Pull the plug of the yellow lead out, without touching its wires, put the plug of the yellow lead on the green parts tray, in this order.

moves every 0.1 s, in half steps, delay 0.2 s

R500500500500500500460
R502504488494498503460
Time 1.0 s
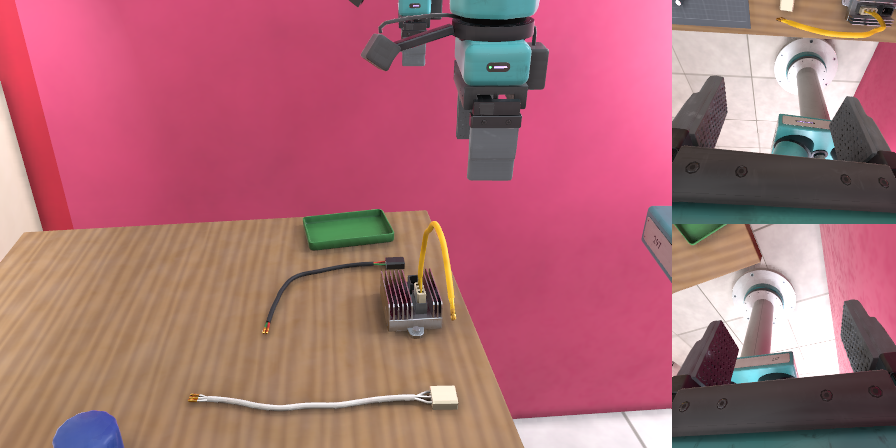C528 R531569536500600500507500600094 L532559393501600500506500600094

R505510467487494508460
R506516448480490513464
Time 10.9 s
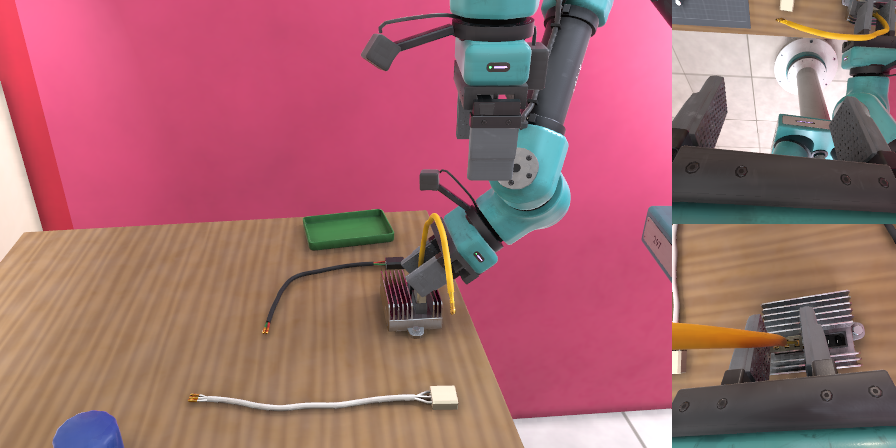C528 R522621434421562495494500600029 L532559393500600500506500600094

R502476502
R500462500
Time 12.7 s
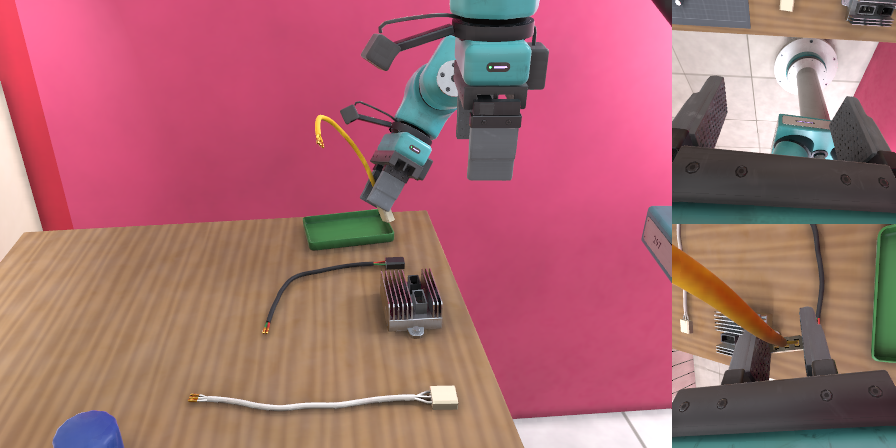C528 R510609471452576457475535590029 L532559393500600500506500600094

R484514557513496478500
R482522569520496473500
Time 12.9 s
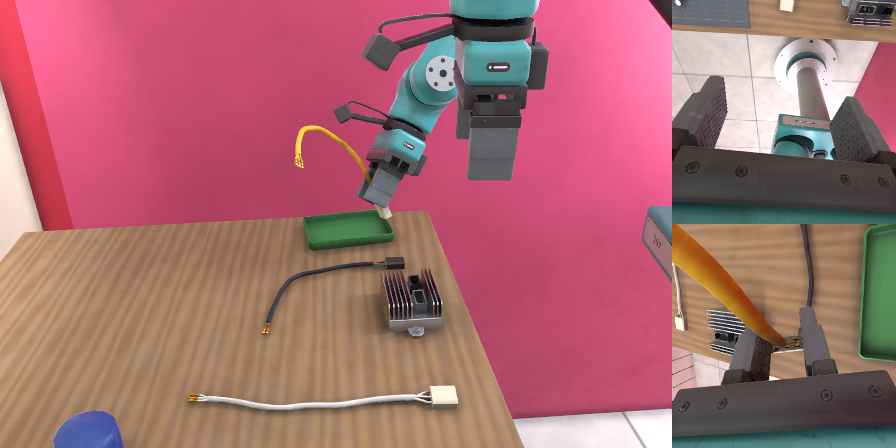C528 R509610474456579457474535590029 L532559393500600500506500600094

R482526569524500472500
R485530561527502476500
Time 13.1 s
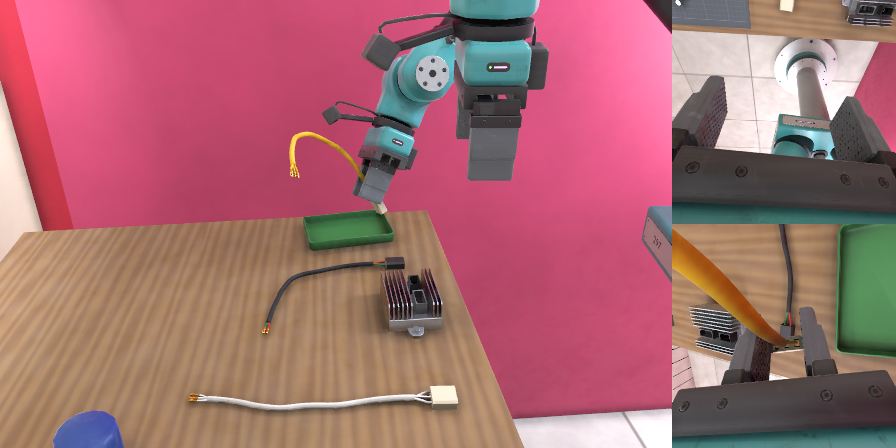C528 R507612481464585461476532592029 L532559393500600500506500600094

R487534550527502478500
R488538542529502479500
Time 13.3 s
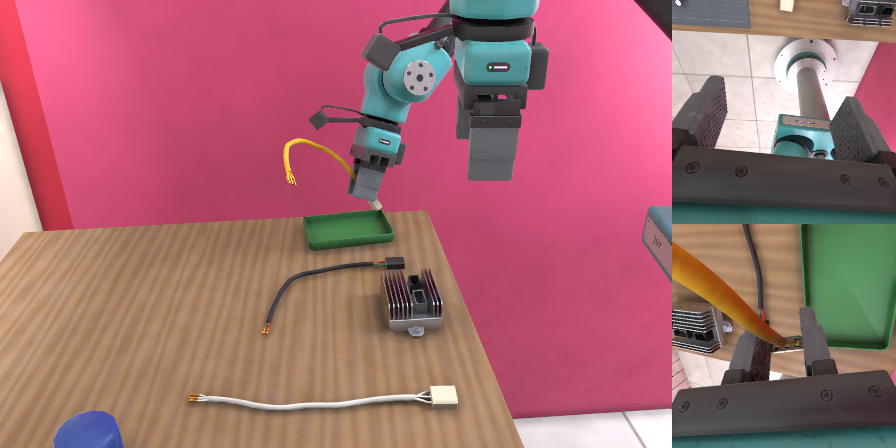C528 R506615489473591469479526594029 L532559393500600500506500600094

R491540536532502481500
R494538529528500484500
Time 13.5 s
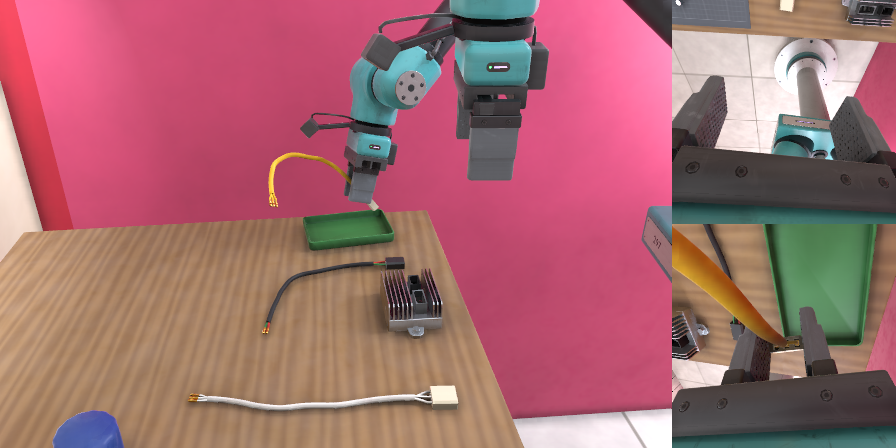C528 R504619494481596479481518597029 L532559393500600500506500600094

R497532519520500487500
R499520508513500492500
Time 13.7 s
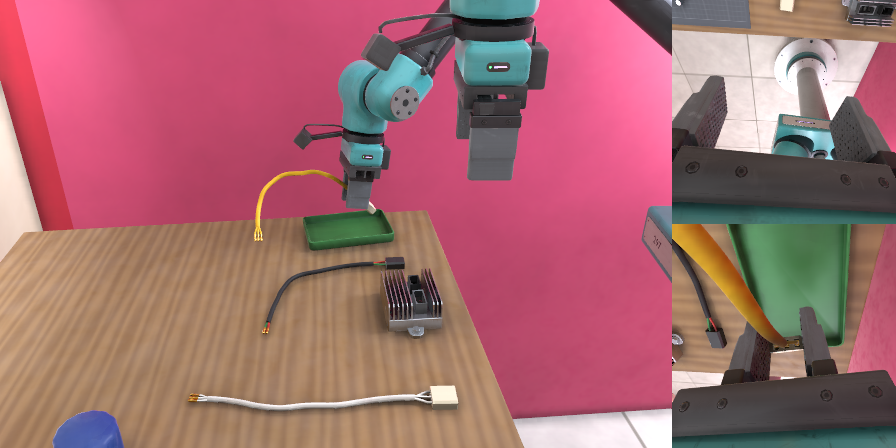C528 R503623498488599491483507598029 L532559393500600500506500600094

hold
R500502500502500500500
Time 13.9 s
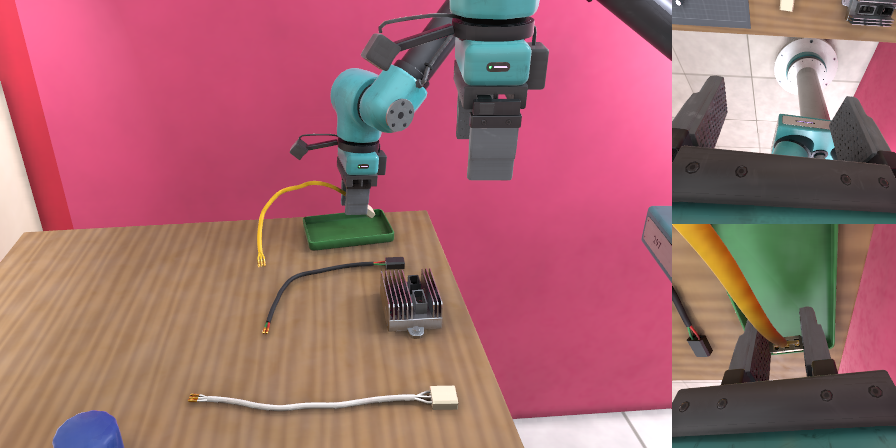C528 R503626500493600497483502599029 L532559393500600500506500600094

hold
hold
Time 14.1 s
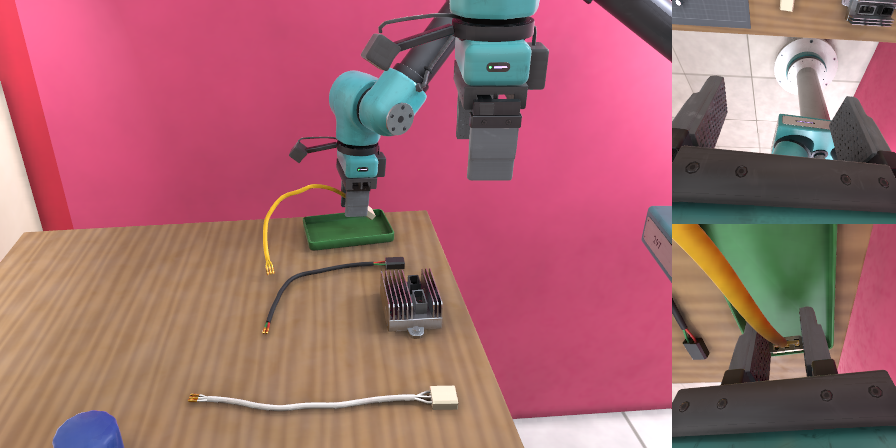C528 R503626500493600499483500599029 L532559393500600500506500600094

hold
hold
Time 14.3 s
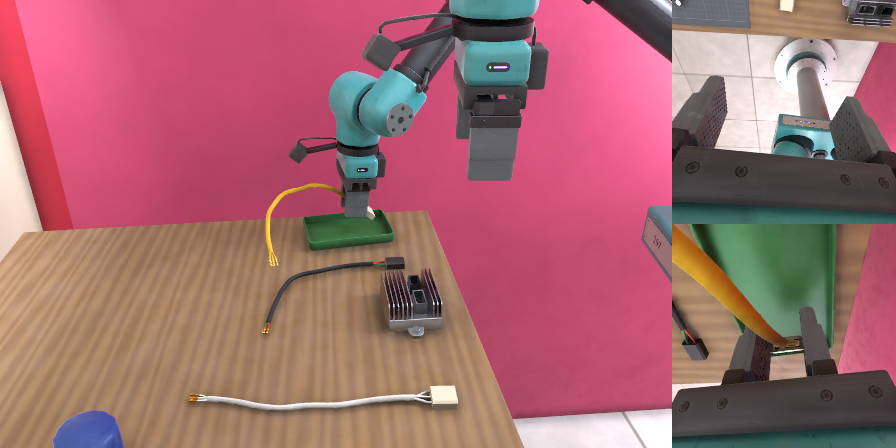C528 R503627500493600499483500599029 L532559393500600500506500600094

hold
hold
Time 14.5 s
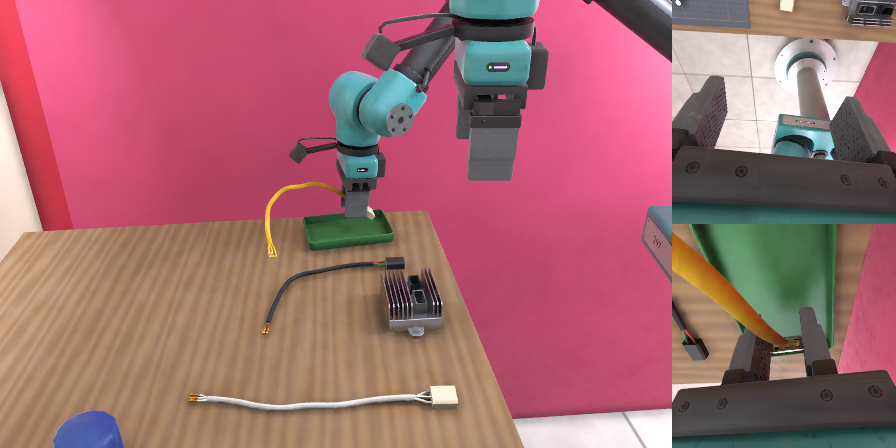C528 R503627500493600499483500599029 L532559393500600500506500600094

hold
hold
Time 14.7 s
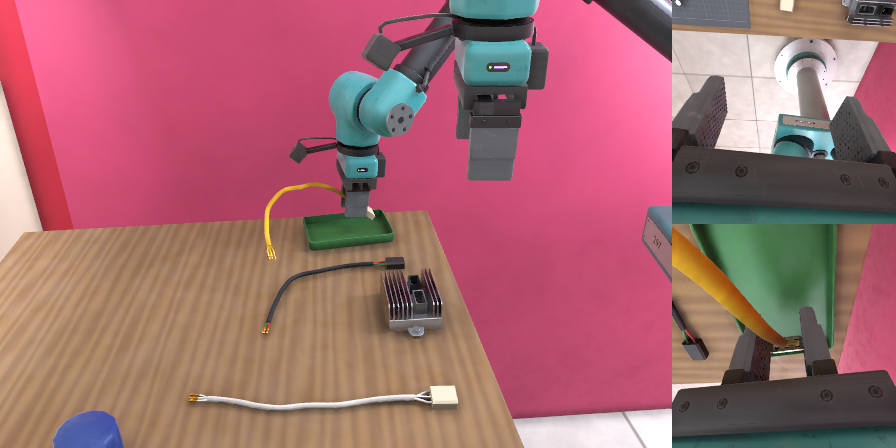C528 R503627500493600499483500599029 L532559393500600500506500600094

R500514500500500500508
R500526498
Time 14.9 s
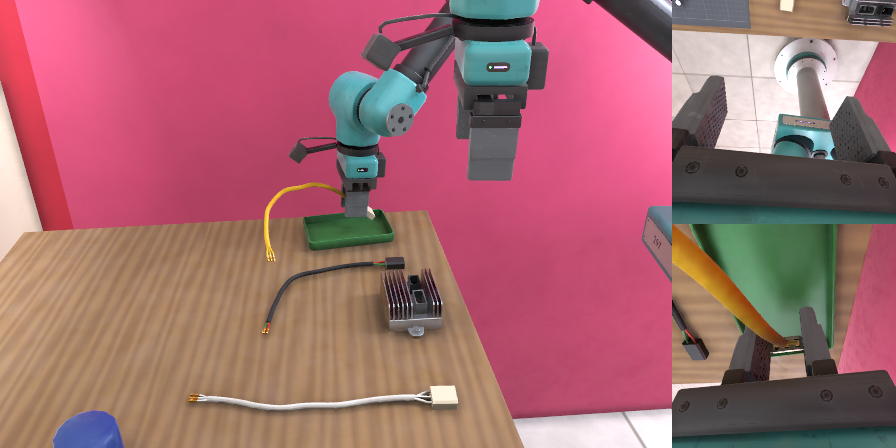C528 R503627500493600499483500599029 L532559393500600500506500600094

R500528500
R500520500
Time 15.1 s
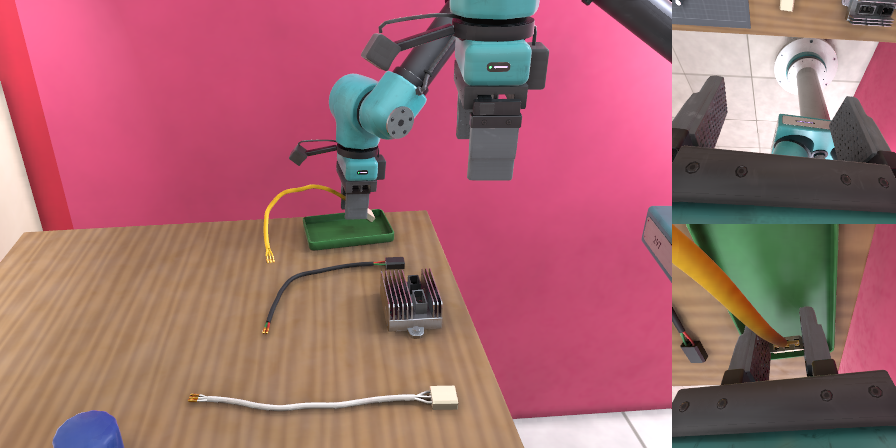C528 R503629500493600499483500599029 L532559393500600500506500600094

R494516499
R490512498
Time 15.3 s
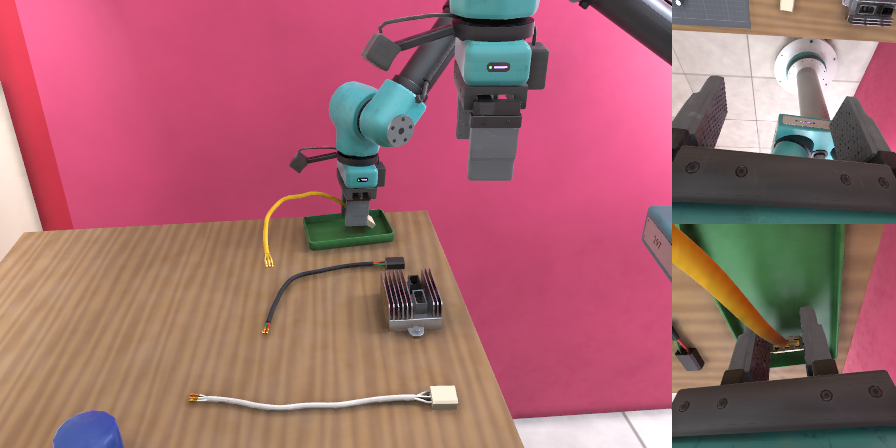C528 R503631500493600499483500599029 L532559393500600500506500600094

R490512498500500500508
R492512499
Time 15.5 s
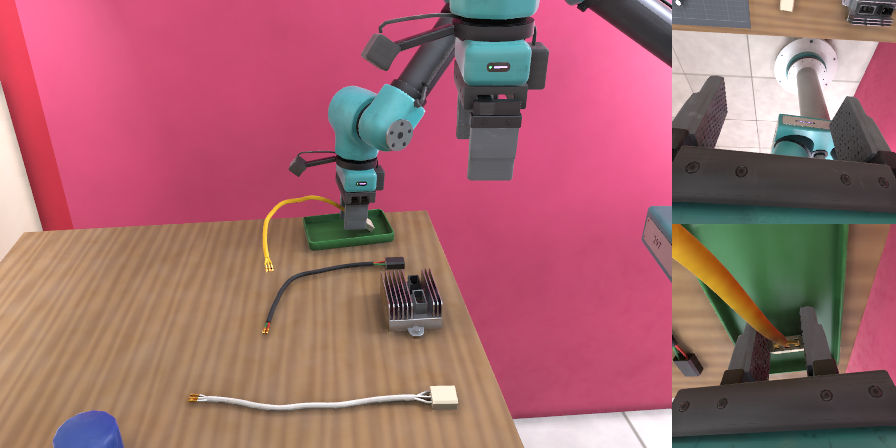C528 R502633499493600499483500599030 L532559393500600500506500600094

hold
R498502500
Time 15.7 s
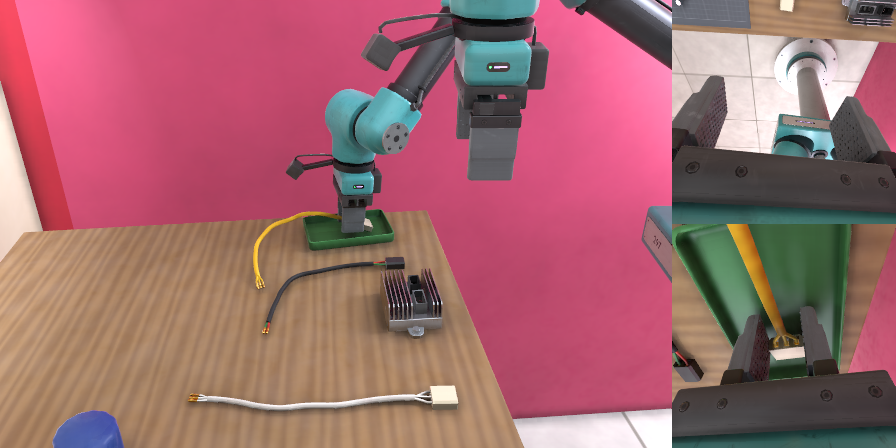C528 R501634499493600499483500599030 L532559393500600500506500600094

hold
hold
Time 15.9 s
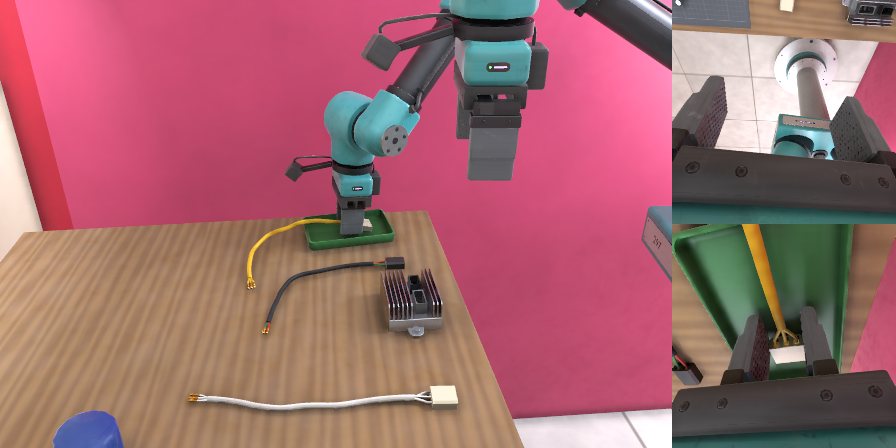C528 R501635499493600499483500599030 L532559393500600500506500600094

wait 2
R500500500500500500519
hold
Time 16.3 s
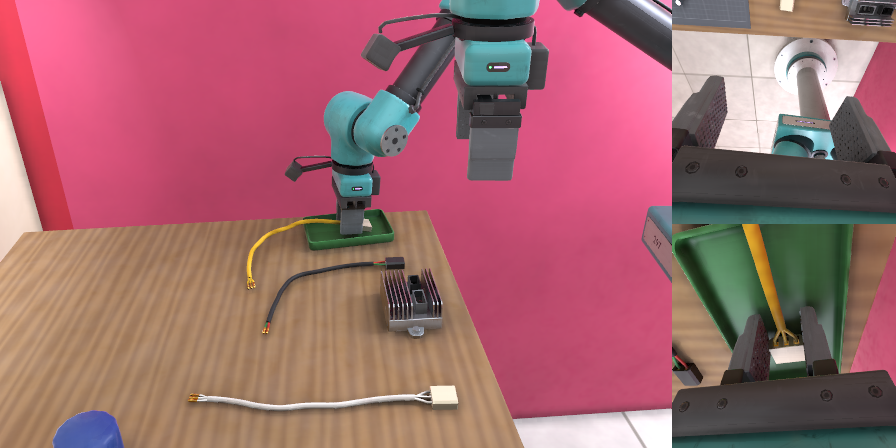C528 R501635499493600499483500599030 L532559393500600500506500600094

hold
hold
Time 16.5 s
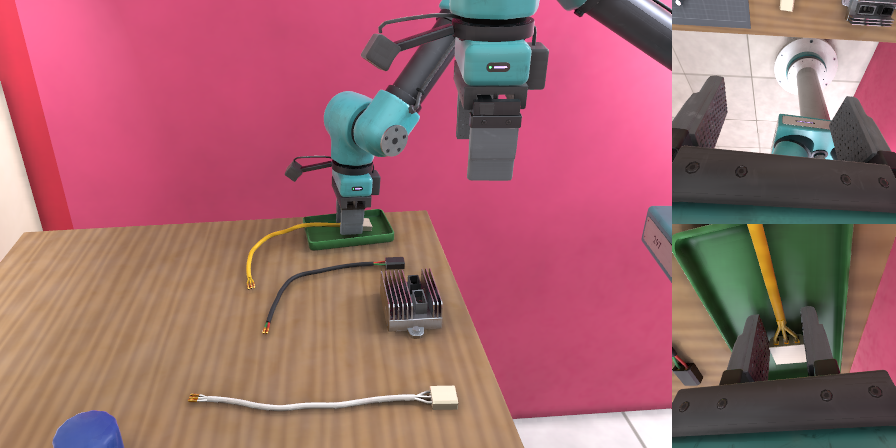C528 R501635499493600499483500599035 L532559393500600500506500600094

R500490500
R502470500
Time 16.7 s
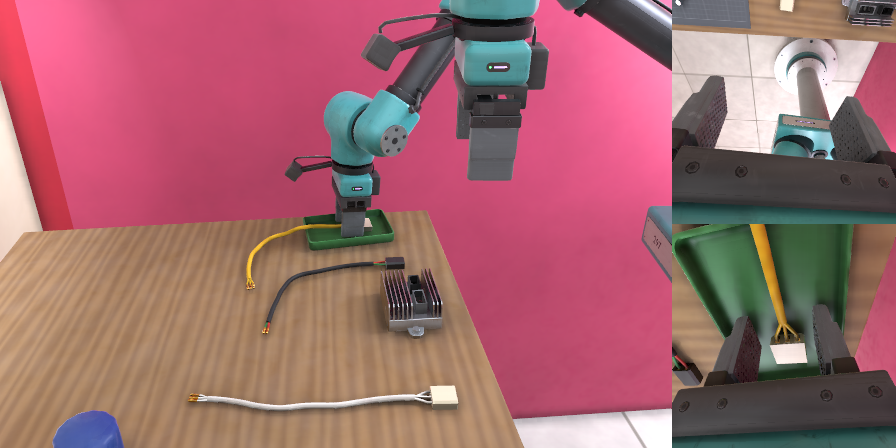C528 R501635499493600499483500599049 L532559393500600500506500600094

R504446499
R510430501
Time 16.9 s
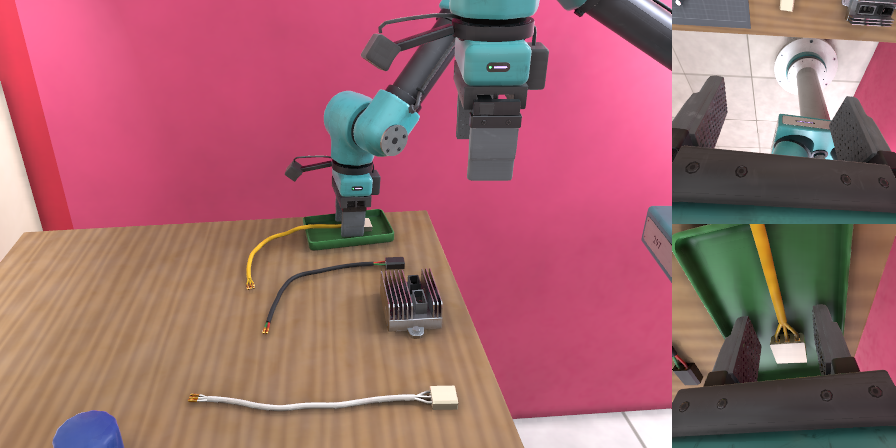C528 R501634499493600499483500599049 L532559393500600500506500600094

R514426502
R521428505
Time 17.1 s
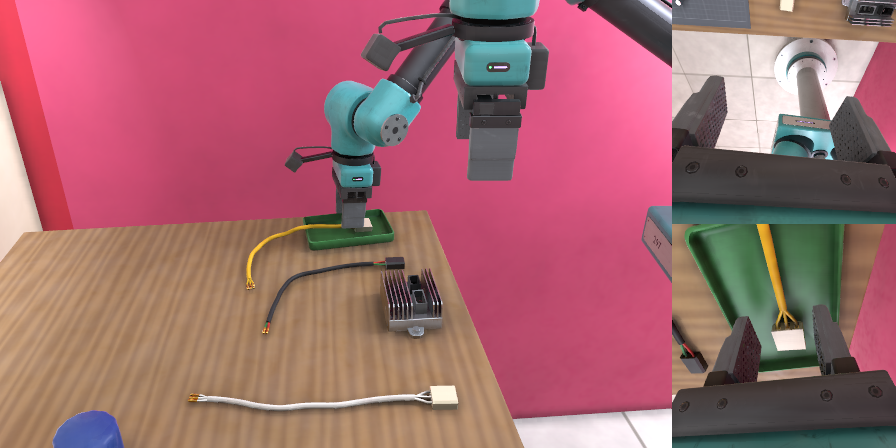C528 R501628499493600499483500599049 L532559393501600500506500600094

R523440505
R521456503
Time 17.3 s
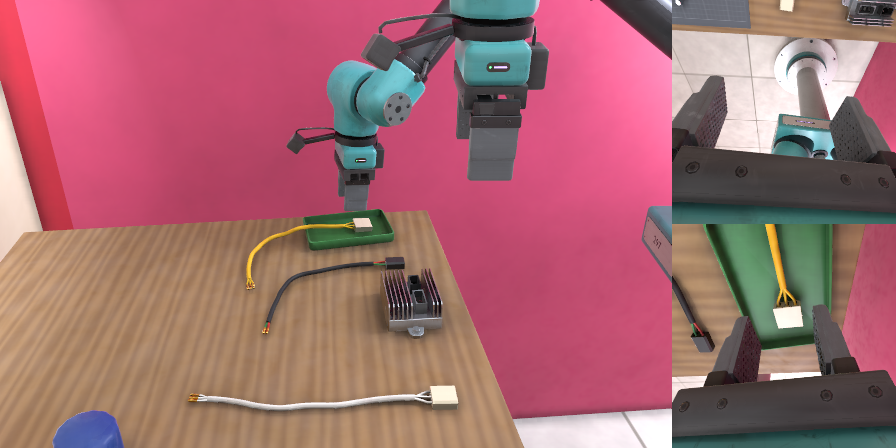C528 R503620499493600499483500599049 L532559393501600500506500600094

R512474502500500500500
hold
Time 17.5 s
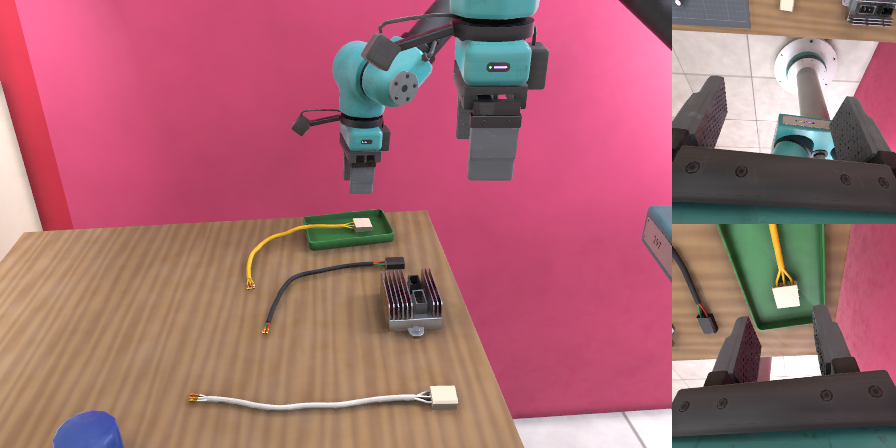C528 R506613500493600499483500599049 L532559393501600500506500600094

hold
R500500500
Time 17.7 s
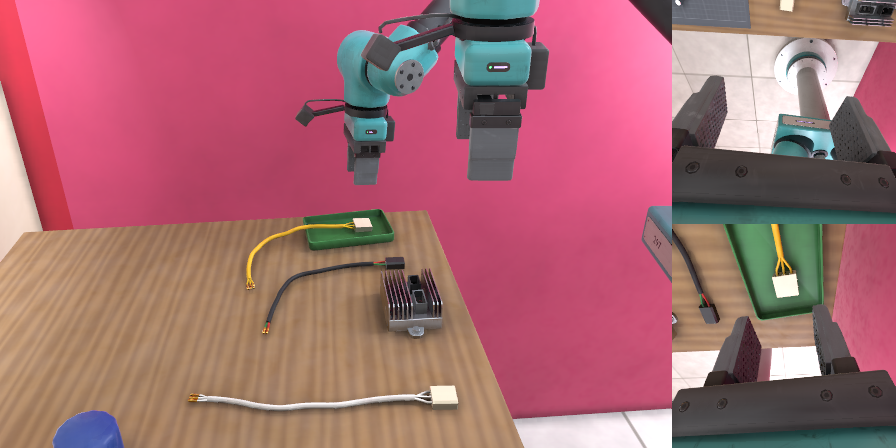C528 R507610500493600499483500599049 L532559393500600500506500600094

hold
hold
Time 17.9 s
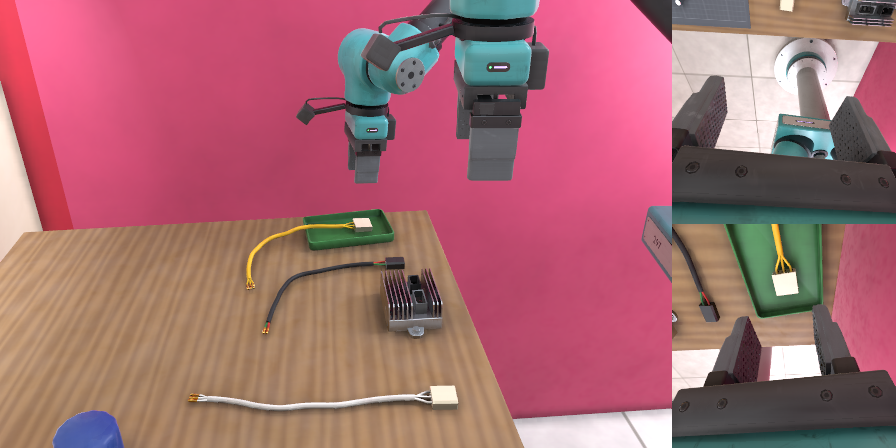C528 R507610500493600499483500599049 L532559393500600500506500600094

hold
hold
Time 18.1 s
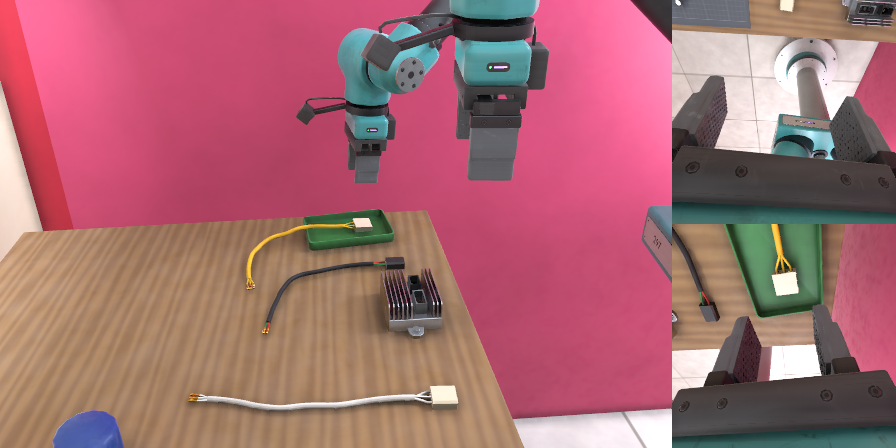C528 R507610500493600499483500599049 L532559393500600500506500600094

hold
hold
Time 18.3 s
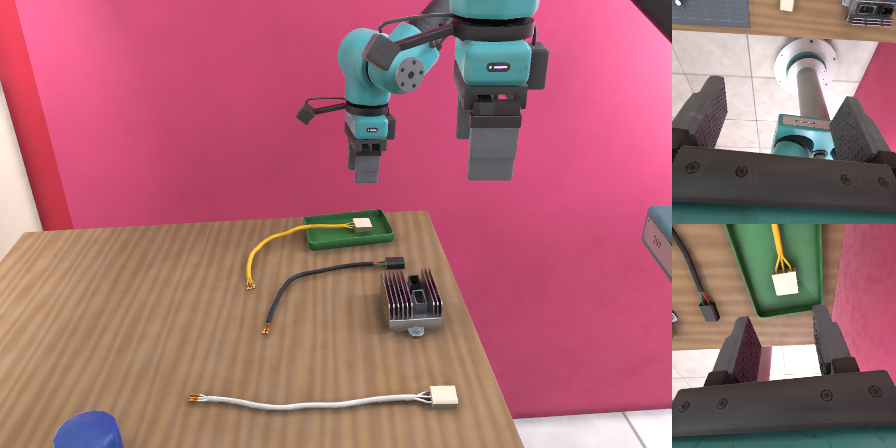C528 R507610500493600499483500599049 L532559393500600500506500600094

hold
hold
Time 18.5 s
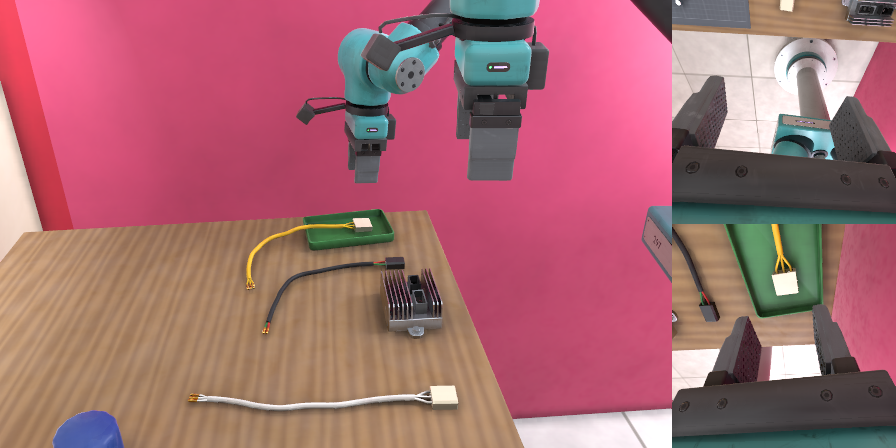C528 R507610500493600499483500599049 L532559393500600500506500600094

done
